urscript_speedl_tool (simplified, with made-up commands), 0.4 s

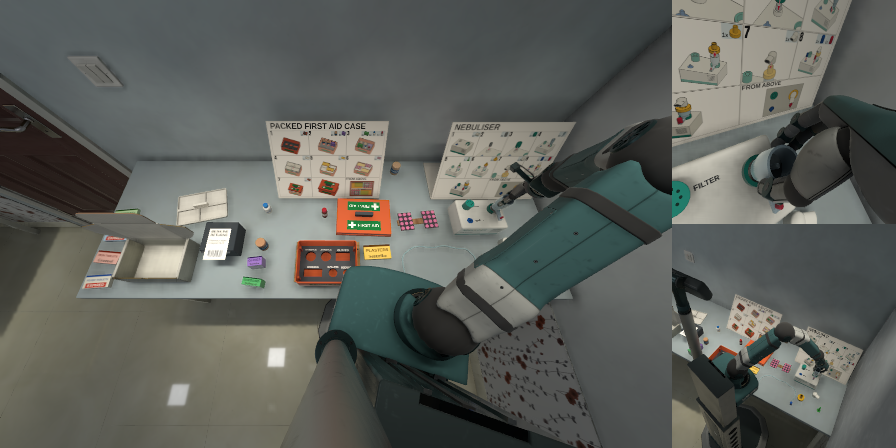R 591 680 389, -23 97 -5, 81 22 53, 34, tips 15 20 124, 24 68 126, 6 70 125. Base. Camera 822, 0 92 40, 100 0 0

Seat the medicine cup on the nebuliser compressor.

speedl(in_tool([-0.002, 0.001, 0.021, 0.00, 0.00, 0.00]), a=5)
rq_move(204)
set_thumb([0.001, -0.002, 0.002])
set_index([0.000, 0.000, 0.000])
set_middle([0.000, 0.000, 0.000])
set_base([0.000, 0.000, 0.000])
